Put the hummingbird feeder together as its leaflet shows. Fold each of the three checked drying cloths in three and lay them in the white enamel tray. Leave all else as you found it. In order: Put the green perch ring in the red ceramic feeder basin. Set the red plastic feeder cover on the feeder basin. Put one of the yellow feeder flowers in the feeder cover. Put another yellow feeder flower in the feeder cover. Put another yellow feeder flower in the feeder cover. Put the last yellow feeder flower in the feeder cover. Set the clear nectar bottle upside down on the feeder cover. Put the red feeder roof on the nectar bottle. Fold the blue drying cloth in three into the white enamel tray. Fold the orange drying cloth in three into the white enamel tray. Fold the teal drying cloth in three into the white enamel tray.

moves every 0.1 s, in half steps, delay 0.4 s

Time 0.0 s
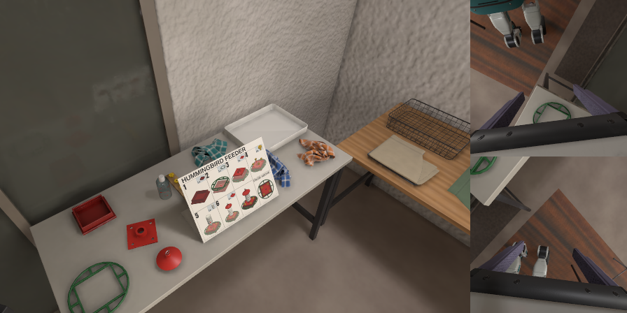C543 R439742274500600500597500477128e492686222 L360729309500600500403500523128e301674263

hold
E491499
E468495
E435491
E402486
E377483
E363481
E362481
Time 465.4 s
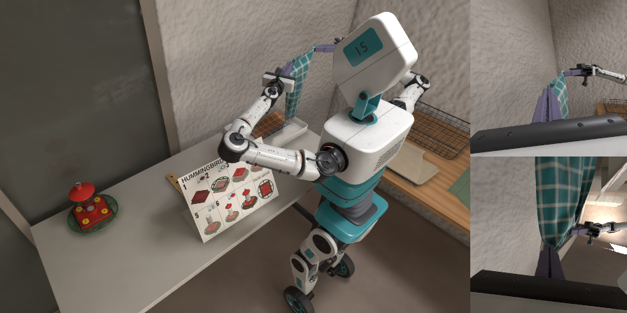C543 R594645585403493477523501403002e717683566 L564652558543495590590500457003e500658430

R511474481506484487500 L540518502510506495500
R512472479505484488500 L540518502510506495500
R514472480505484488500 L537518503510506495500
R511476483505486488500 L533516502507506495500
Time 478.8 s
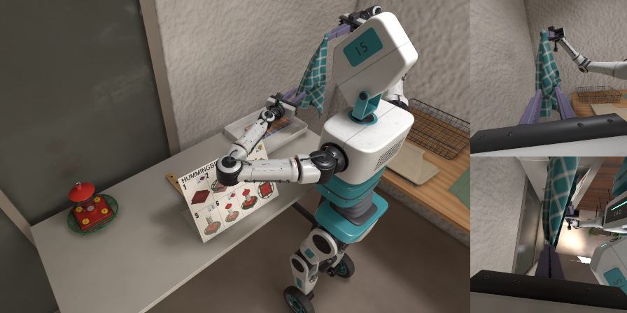C543 R601629575415521452550500413002e694675579 L575677544562500578578500438034e497679425

R484500510500516500500 L489502509498494499500
R484502513498518499500 L489502509500492500500
R484502513500518497500 L492502509499492502500
R484502513501516498500 L492502509499492502500
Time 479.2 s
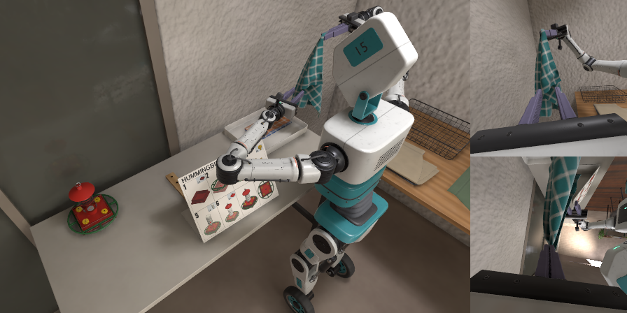C543 R597629577410522461540500408002e696675579 L573677546559501581581500441034e497678425

R484500513500516500500 L489502509499492502500
R485502511500516500500 L491504508497492500500
R485500511500516500500 L491502508498492499500
R485500511500518500500 L492502509500494500500
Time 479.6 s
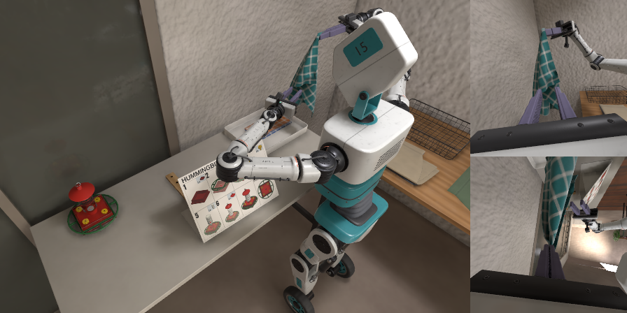C543 R594630580406523473528500404002e698674578 L571678548554502584584500446034e497675426

R484502513501516498500e505492497 L491502511499494502500
R484502513501516498500e507486495 L488502511499492502500
R485500511500516500500e503488497 L489502509499492502500
R485500511500516500500 L491502508499492502500
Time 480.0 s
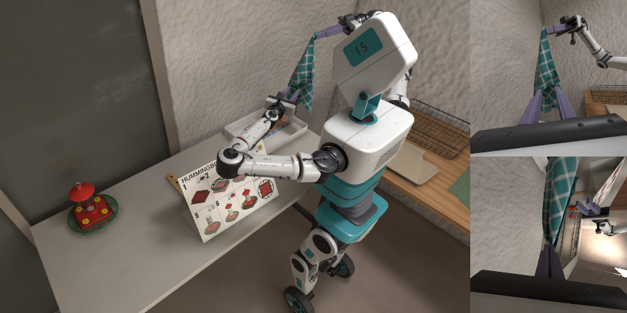C543 R590630583404523484516500401002e699673577 L569678550549503587587499451034e498672426

R485502511500516500500 L491502508498492499500
R484502510500518500500 L489502509498492499500
R482502506500518500500 L489502509499492502500
R480502502500516500500 L489502509499492502500
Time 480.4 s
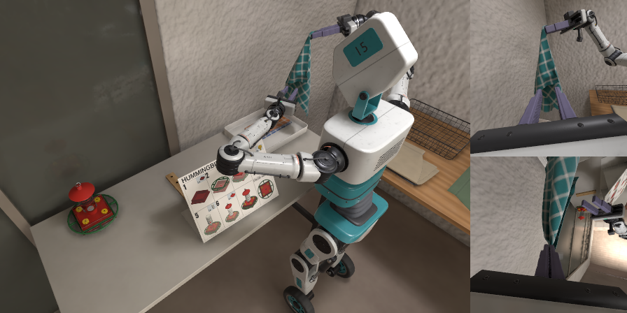C543 R587630585403524496504500400002e700671577 L567679552544504590590500456034e498669427

R481502504500516500500 L491502508500492500500
R481502504500516500500 L491504508499492502500
R482502503500516500500 L492504509497492500500
R482502503500516500500 L491500511498492499500
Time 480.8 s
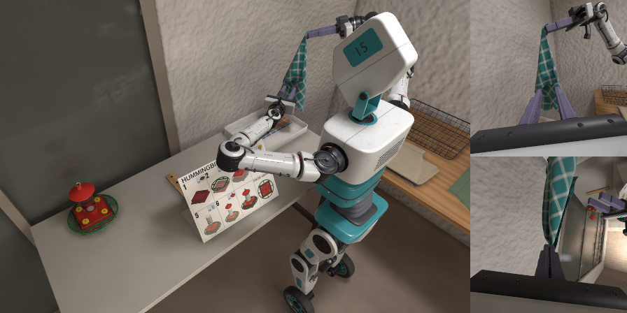C543 R583631587403524509491500400002e699670577 L565679554539505592592499461034e498666429

R481502504500516500500 L489502509500492500500
R481504504500516500500 L489502509499492502500
R482502503500516500500 L491502508499492502500
R483502504500516500500 L491502508499492502500
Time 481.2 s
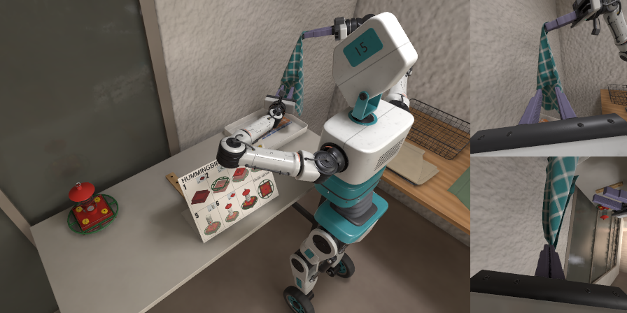C543 R579631588405524520479500402002e697667577 L563680556533506594594499467034e499664431

R482502503500516500500 L491504508499494502500
R482502503500516500500 L489502509500494500500
R482502503500516500500 L489502509498492499500
R482502503500516500500 L489502509497492500500
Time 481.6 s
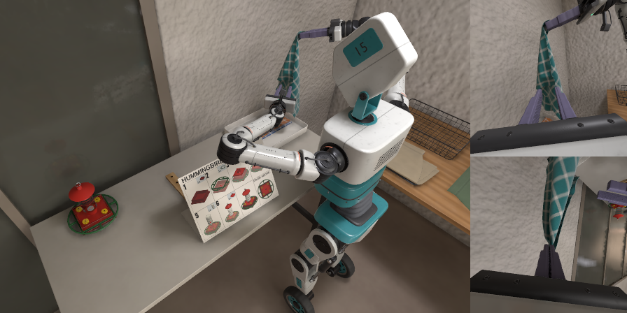C543 R575632589408525531468500405002e693665578 L561680558528507596596500472034e500662433

R483502504500518500500 L491500508499492502500
R483504504500518500500 L492502506500494500500
R483502501502516501500 L493502505500494500500
R486502501502512501500 L493500505
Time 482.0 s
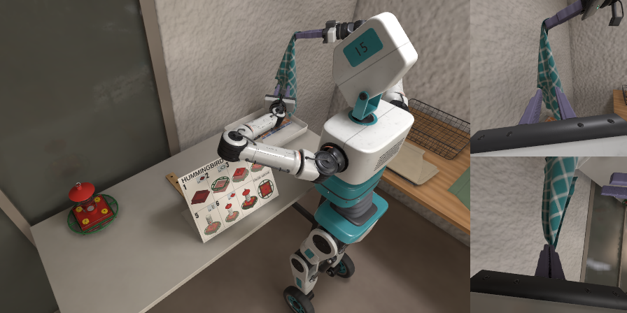C543 R571632590412525542457500410002e687661579 L559681560523508597597499477034e500660435

R492500501500508500500 L496500505499496502500
R496500502
R499500502500502500500
hold
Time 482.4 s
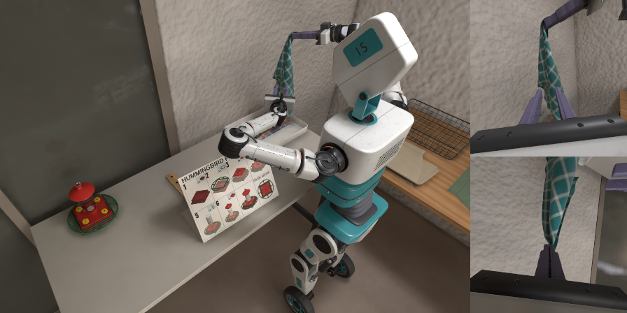C543 R567633590418524553446500416002e680658580 L557681561518508598598500482034e501659437

hold
hold
hold
hold
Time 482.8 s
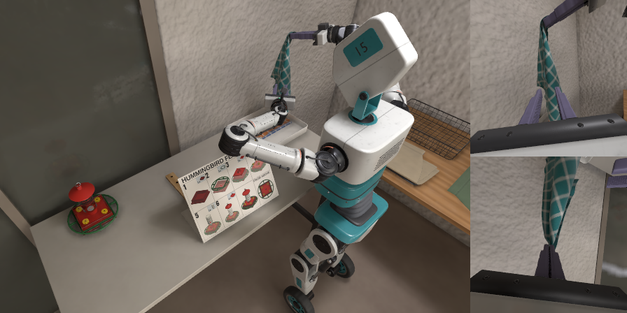C543 R566633591420524556443500418002e677656580 L556681562516509598599500484034e501657437

hold
hold
hold
hold
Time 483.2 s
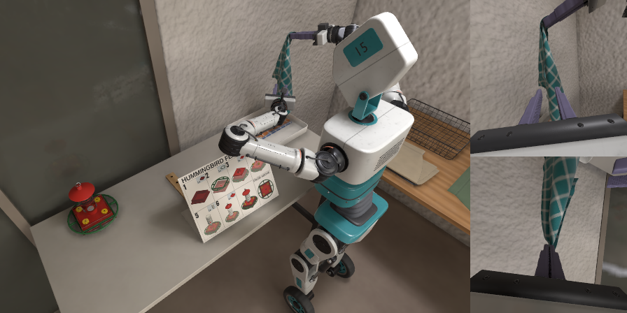C543 R566633591421524556443500418002e677656580 L556681562516509598599500484034e501657437

hold
hold
hold
hold
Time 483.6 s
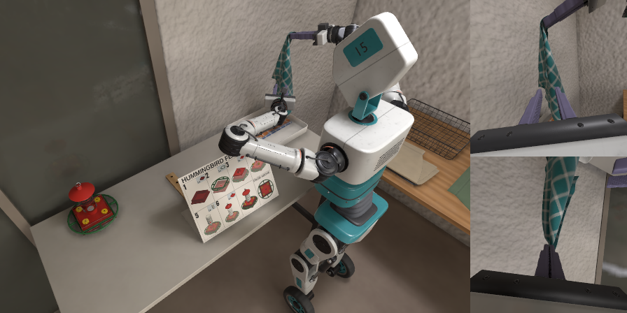C543 R566633591421524556443500418002e677656580 L556681562516509598599500484034e501657437

hold
hold
hold
hold
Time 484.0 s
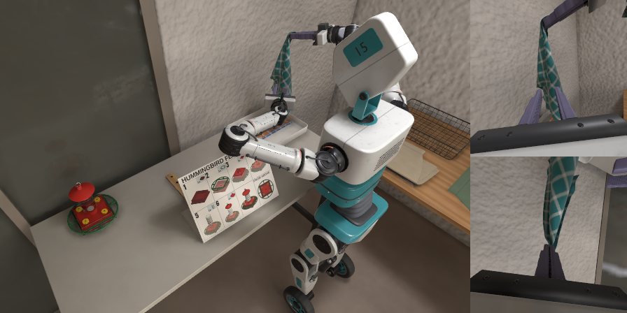C543 R566633591421524556443500418002e677656580 L556681562516509598599500484034e501657437

hold
hold
hold
hold
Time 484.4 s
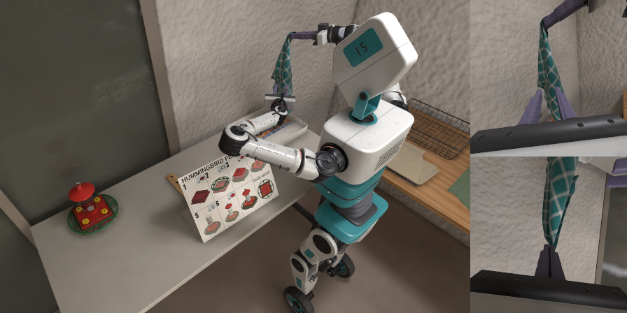C543 R566633591421524556443500418002e677656580 L556681562516509598599500484034e501657437

hold
hold
hold
hold
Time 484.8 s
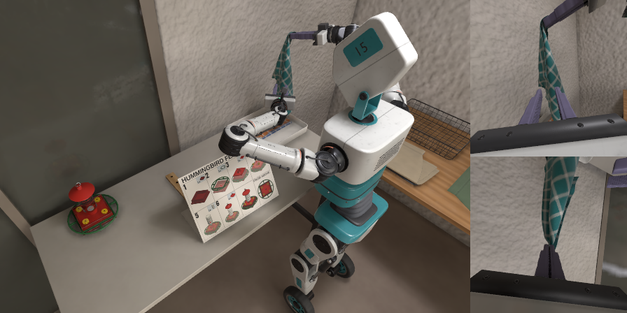C543 R566633591421524556443500418002e677656580 L556681562516509598599500484034e501657437

hold
hold
hold
hold
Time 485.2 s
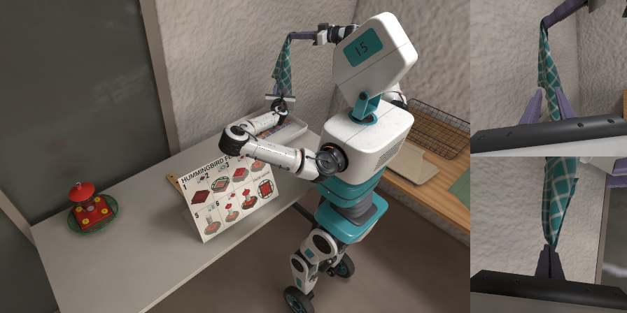C543 R566633591421524556443500418002e677656580 L556681562516509598599500484034e501657437

hold
hold
hold
hold
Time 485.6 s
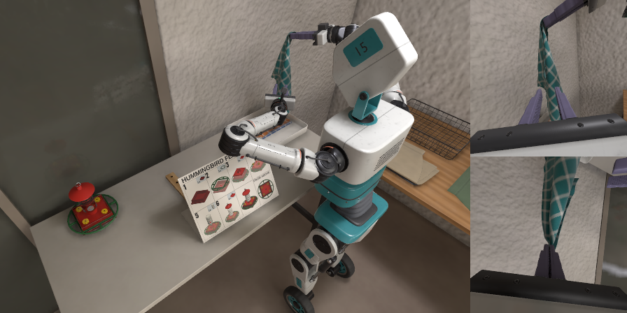C543 R566633591421524556443500418002e677656580 L556681562516509598599500484034e501657437

hold
hold
hold
hold
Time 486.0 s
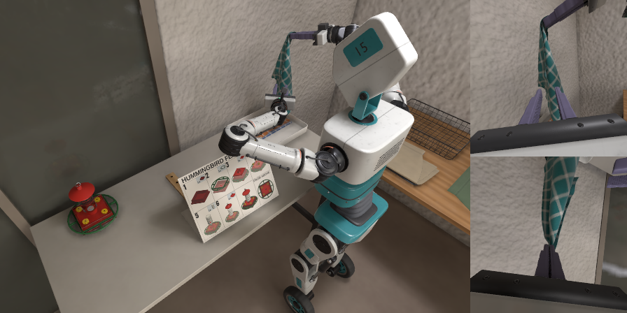C543 R566633591421524556443500418002e677656580 L556681562516509598599500484034e501657437

hold
hold
hold
hold
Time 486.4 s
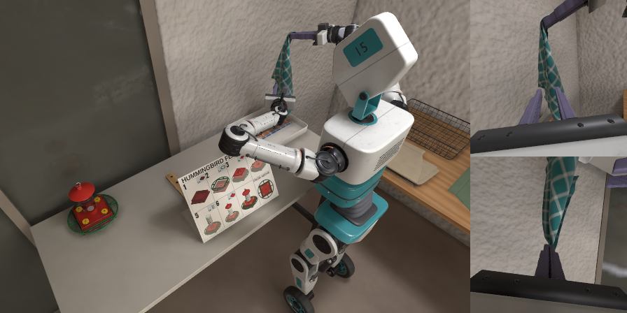C543 R566633591421524556443500418002e677656580 L556681562516509598599500484034e501657437

hold
hold
hold
hold
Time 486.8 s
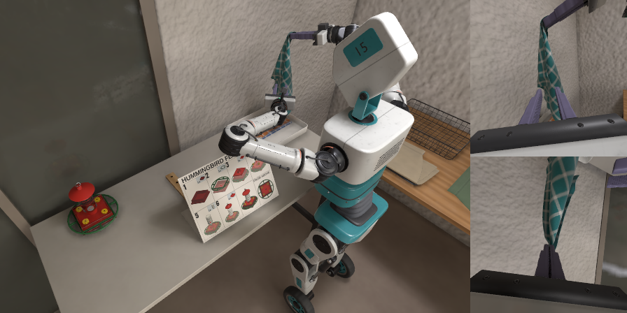C543 R566633591421524556443500418002e677656580 L556681562516509598599500484034e501657437

L500502503500498500500
L501502508500496500500
L501502511500492500500
L501502514500490500500
L503502515500490500500
L501502517500490500500
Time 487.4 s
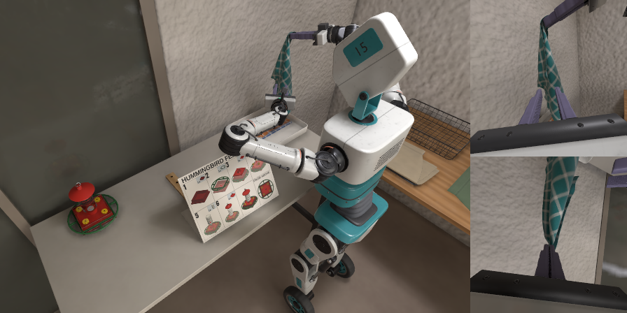C543 R566633591421524556443500418002e677656580 L556681562515509598599500485034e501657438

L501502514500490500500
L501502514500490500500
L503502515500490500500
L501502517500490500500
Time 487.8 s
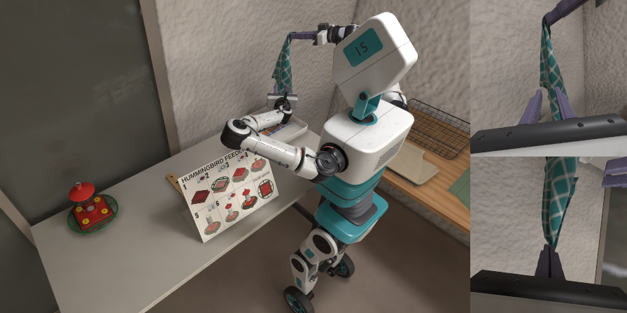C543 R566633591421524556443500418002e677656580 L557682566508509599600500492034e503656443

L500500516500490500500
L501500514501490498500
L502500513501492498500
L502502510500494500500
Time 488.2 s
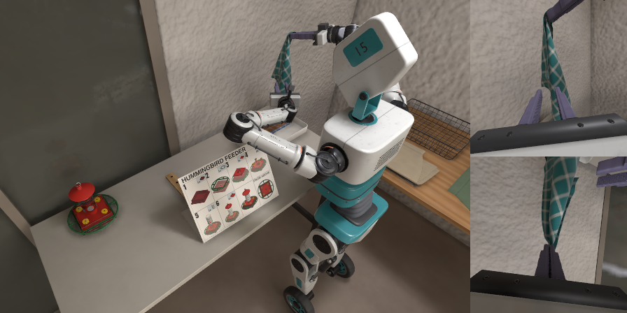C543 R566633591421524556443500418002e677656580 L557682569501509600600500499034e505654450

hold
hold
hold
hold
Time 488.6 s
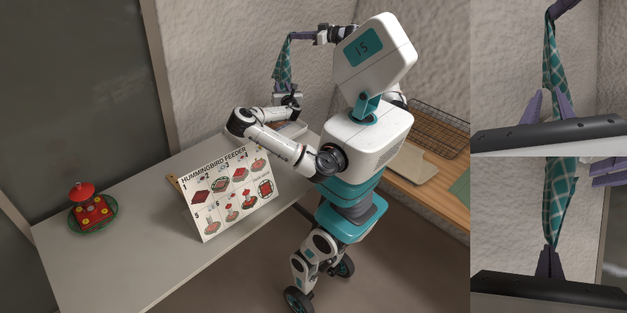C543 R566633591421524556443500418002e677656580 L557682572494509599600500506034e507653457

hold
hold
hold
hold
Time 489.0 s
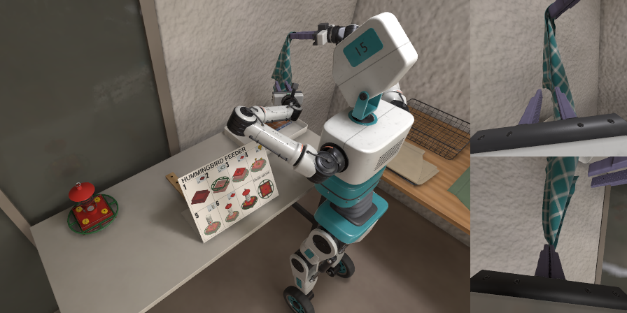C543 R566633591421524556443500418002e677656580 L557682572493509599600500507034e508653458

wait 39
L500500500500500500485
L500500503500496500500
L500500503500492500500
L503500503500488500500
L505502504500486500500
L505502507500484500500
L503502505500484500500
L505502504500484500500
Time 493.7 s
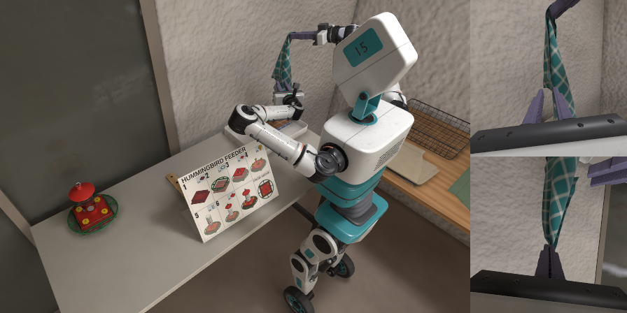C543 R566633591421524556443500418002e677656580 L557682573489509599599500511019e509653460

L503502503500484500500
L503502503500484500500
L505502504500484500500
L505502504500484500500
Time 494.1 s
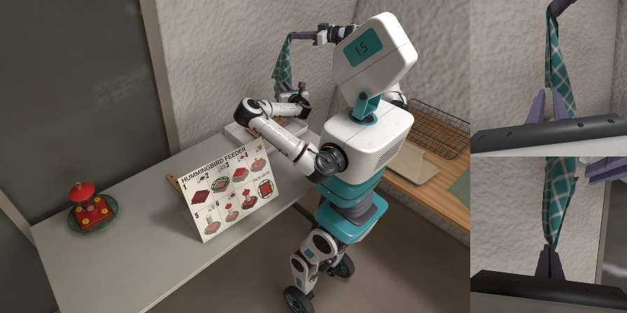C543 R566633591421524556443500418002e677656580 L558683574478509597598500522019e514651467

L505502504500484500500
L505500504500484500500
L503502503500484500500
L504502501500484500500
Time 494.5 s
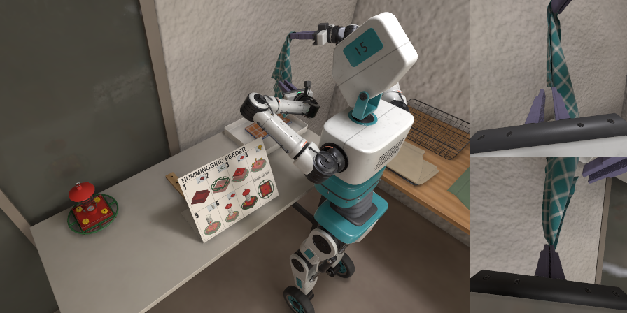C543 R566633591421524556443500418002e677656580 L559683574467509594594500534019e520651475

L506502502500484500500
L504500501500486500500
L502500501500490500500
hold
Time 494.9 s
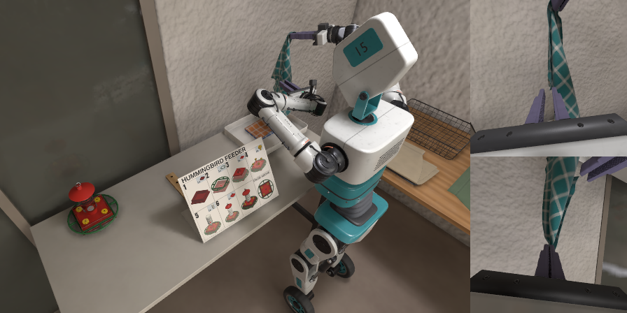C543 R566633591421524556443500418002e677656580 L560684575456509589590500545019e526651482

hold
hold
L503500500
L497502503
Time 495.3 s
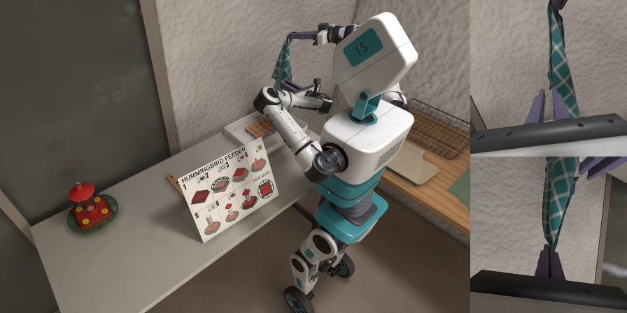C543 R566633591421524556443500418002e677656580 L561684575448509585585500553019e532652488

L489504509
L482506519
L478506529
L477506533
L477504530
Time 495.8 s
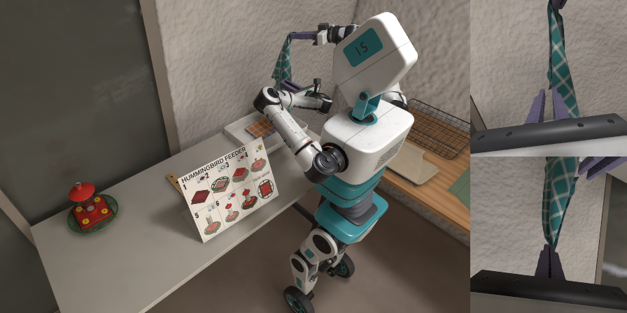C543 R566633591421524556443500418002e677656580 L560684576448509585585500552019e532652488

L481502523
L487502515
L492502509
hold
